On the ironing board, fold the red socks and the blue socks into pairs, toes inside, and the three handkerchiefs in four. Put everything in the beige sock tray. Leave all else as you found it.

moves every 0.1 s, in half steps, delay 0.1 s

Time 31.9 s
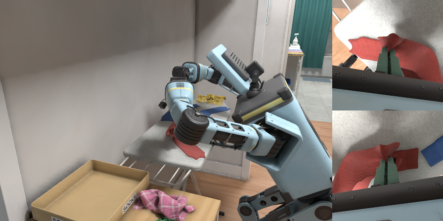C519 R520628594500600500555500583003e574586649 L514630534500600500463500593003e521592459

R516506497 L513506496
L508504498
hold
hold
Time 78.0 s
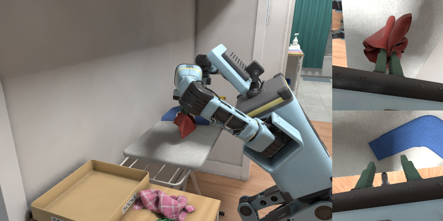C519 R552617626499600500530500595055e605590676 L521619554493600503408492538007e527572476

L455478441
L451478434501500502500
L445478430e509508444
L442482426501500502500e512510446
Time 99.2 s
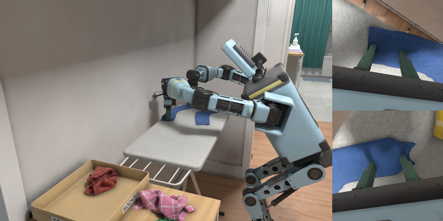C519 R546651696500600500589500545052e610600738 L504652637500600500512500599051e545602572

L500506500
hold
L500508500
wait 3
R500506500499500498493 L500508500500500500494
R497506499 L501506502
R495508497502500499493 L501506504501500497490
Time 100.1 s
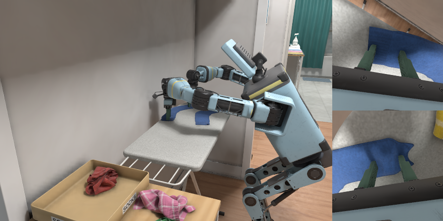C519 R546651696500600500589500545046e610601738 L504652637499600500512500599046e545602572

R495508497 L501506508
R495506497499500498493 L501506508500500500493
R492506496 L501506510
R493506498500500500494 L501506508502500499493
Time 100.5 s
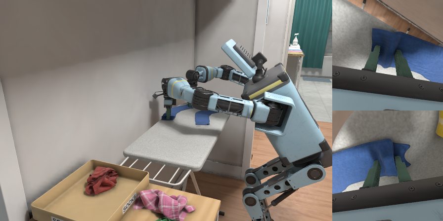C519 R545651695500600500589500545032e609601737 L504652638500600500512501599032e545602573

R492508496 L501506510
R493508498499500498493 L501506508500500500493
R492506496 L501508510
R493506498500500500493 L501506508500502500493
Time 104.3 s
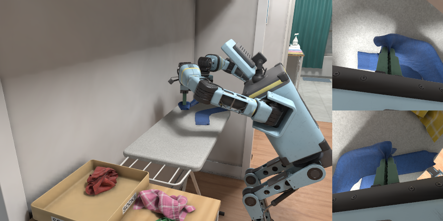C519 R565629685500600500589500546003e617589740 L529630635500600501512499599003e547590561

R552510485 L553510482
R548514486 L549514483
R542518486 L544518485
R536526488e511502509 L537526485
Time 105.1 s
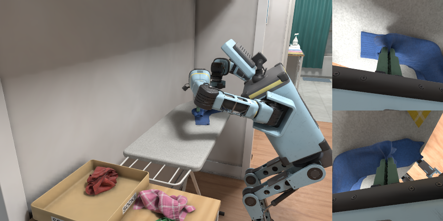C519 R584637679500600500589500546003e623591746 L549639628500600501512499599003e547593551

R530524496 L528524484e502502487
R527522497 L525520487
R520520497 L518520490
R512518498 L509518495
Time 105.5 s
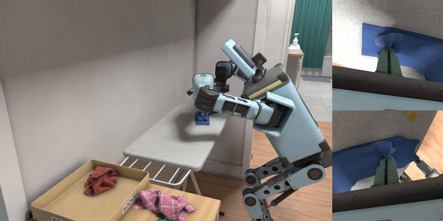C519 R590643678500600500589500546003e625594747 L555644625500600501512499599003e547595548

R504518499 L504518499
R497516499 L499518503
R495516497 L497516505
R494514496e494498496 L498514507
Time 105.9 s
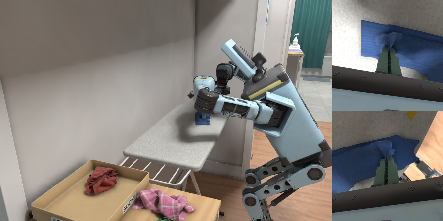C519 R591647678501600500589500546003e625596748 L556648624501600501512499599003e546597548

R494512496 L496512508
R493510498 L496510506
R493510498 L496510506
L497508505
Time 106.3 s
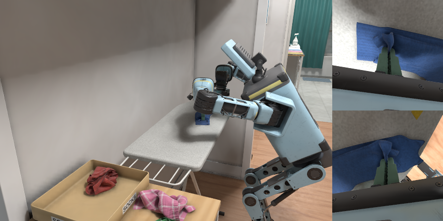C519 R590650677501600500589500546003e624596747 L555651626500600501512499599003e546598549

R497502499501500502500
hold
hold
hold
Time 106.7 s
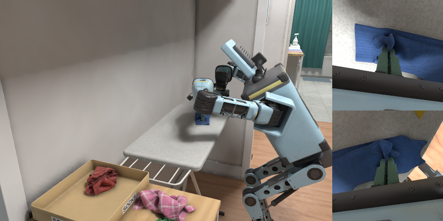C519 R589650677500600500589500546003e623596747 L555651626500600500512500599003e546598549

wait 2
R501502502500500500510 L500502500500500500510
R503502503500500500508 L499502498500500500508
R505500503500500500507 L498502494500500500509
R508500504 L499500490
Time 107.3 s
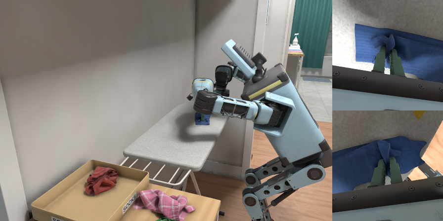C519 R590651677500600500589500546011e623596747 L555651626500600500512500599011e546598549

R508500504500500500509 L499502490500500500511
R508500504 L499502492
R508500504500500500508 L499502492500500500508
R506502504 L499502490
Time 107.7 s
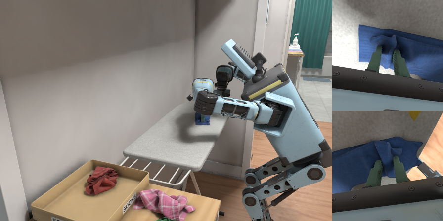C519 R591651678500600500589500546025e625596748 L555651624500600501512499599025e546599547

R506502504500500500507 L499500490500498500507
R508502504 L499502490
R507502502502500499508 L499502492500500500508
R508502504 L497502492
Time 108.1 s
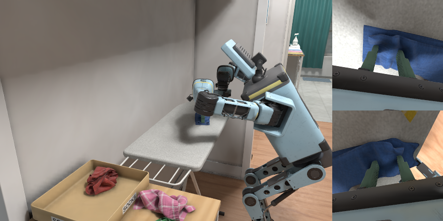C519 R593651679500600500589500546046e626597749 L555651622500600501512499599046e546599545

R508502504499500498507 L497502492500500500508
R508502504 L499502490
R506502504500500500500 L499500492
R505502503
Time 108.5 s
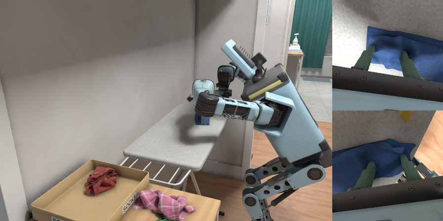C519 R594651680500600500589500546055e627597750 L554652621500600501512499599055e546599544

L499502498
hold
hold
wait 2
R500494500 L500486500
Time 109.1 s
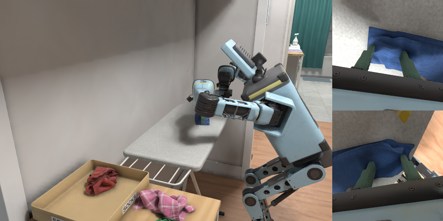C519 R595651680500600500589500546055e628597750 L554652620500600501512499599055e546599543

R500488500 L499472498498500501500
R500484500 L499462496
R500484500500500500496 L498458494498502501495
R505490503 L494456481
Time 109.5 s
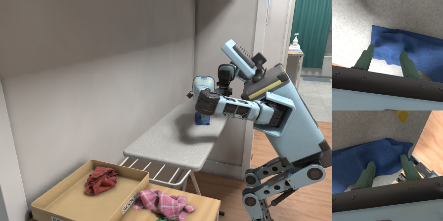C519 R595648680500600500589500546055e628596750 L554645619500600500512500599055e547597543

R510494505499500503491 L488460464500500500495
R516496511497500505500 L477462438e519490439
R522496516497500505495 L469464413500500500495e528496419
R522498514497500503500 L467468401e534504413
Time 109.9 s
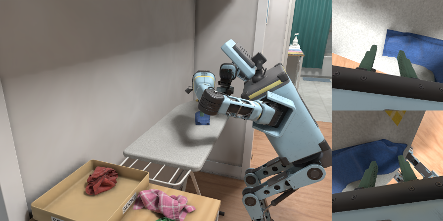C519 R598647682498600499589503546040e632596752 L550636609500600500512500599040e550594535

R516500509499500503500 L467474401e536510418
R508502504 L471478413
R501506502 L477480425
R500510500 L484486440
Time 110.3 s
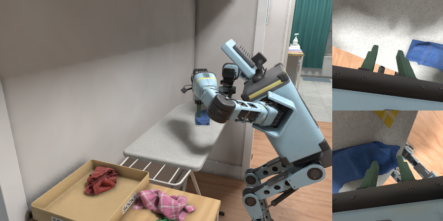C519 R601647683496600498589505546040e637597754 L543630588500600500513500599040e557596517

R500508500 L490490451
R500508500 L492494463
R500506500 L492496471
L497498484
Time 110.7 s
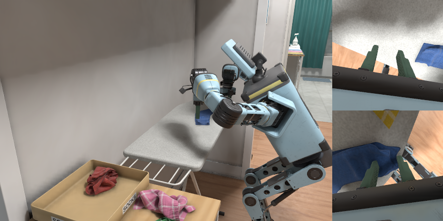C519 R601649684496600498589504546040e637598754 L541628578500600500512500599040e562598509

hold
L500500500
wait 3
R500502500
R500504500
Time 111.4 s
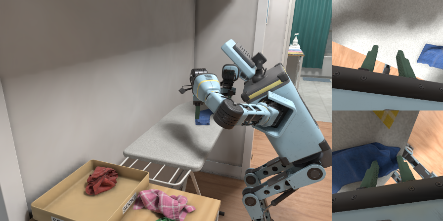C519 R601649684496600498589504546040e637598754 L541628577500600500512500599040e563599508

R500504500
R500504500
R500506500
hold
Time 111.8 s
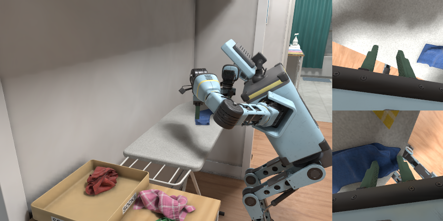C519 R601650684496600498589504546040e636598754 L541628577500600500512500599040e563599508

R498504501
R498504501
R500506500
hold
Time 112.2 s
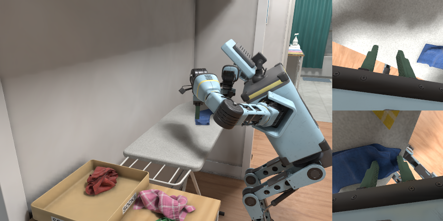C519 R600651684496600498589504546040e636599755 L541628577500600500512500599040e563599508

R500504500
R500504500
R500504500
hold
R500504500
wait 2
R498504501500500500493
R497504499
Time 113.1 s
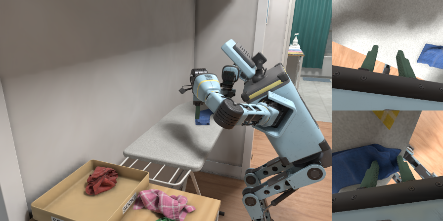C519 R600651684496600498589505546040e636599755 L541628577500600500512500599040e563599508

R495504497500500500490
R495504497
R495504497499500498493
R495504497
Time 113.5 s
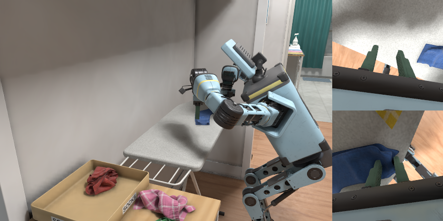C519 R599651683495600498589506546027e636599754 L541628577500600500512500599040e563599508

R495504497501500497493
R494504496
R495504497500500500495
R493504498
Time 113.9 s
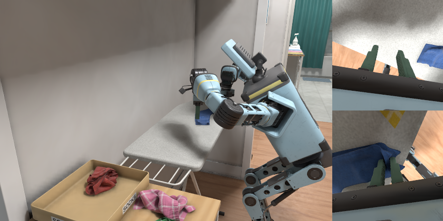C519 R598651683496600498589505546013e634599754 L541628577500600500512500599040e563599508

R495504497500500500495
R492504496
hold
hold
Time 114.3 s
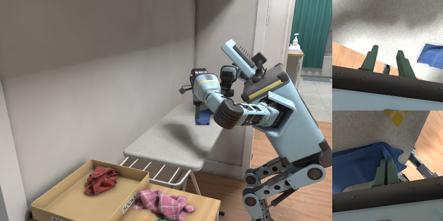C519 R597651682495600497589505546003e633599753 L541628577500600500512500599040e563599508

hold
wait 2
R498498501500500500517
R498494501500500500540
R500490500499500503534
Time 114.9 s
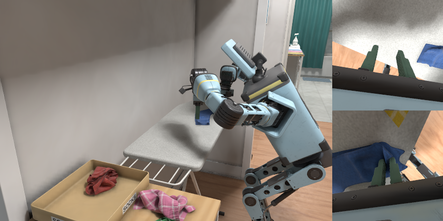C519 R597651682496600497589505546018e633599753 L541628577500600500512500599040e563599508

R503488501498500507500
R506490500497500509500
R506494500496500508500
R504500499
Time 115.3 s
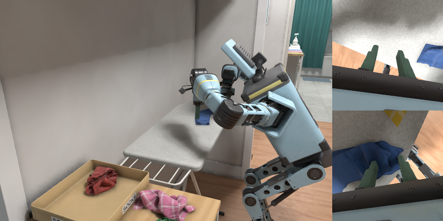C519 R598649682491599496588510545044e635599754 L541628577500600500512500599040e563599508

R500506500498500501500
hold
hold
hold
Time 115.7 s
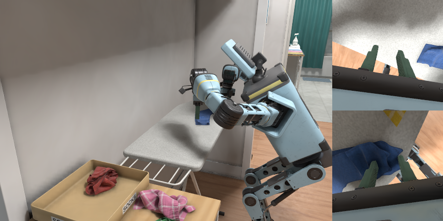C519 R598649682490599494588512545044e637599755 L541628577500600500512500599040e563599508

hold
R497504499
R497506499
R499506498
R500504500
R500506500
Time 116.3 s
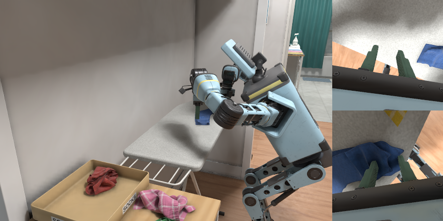C519 R597650682490599494588512545044e636600755 L541628577500600500512500599040e563599508

R500506500
R500506500
hold
R500506500
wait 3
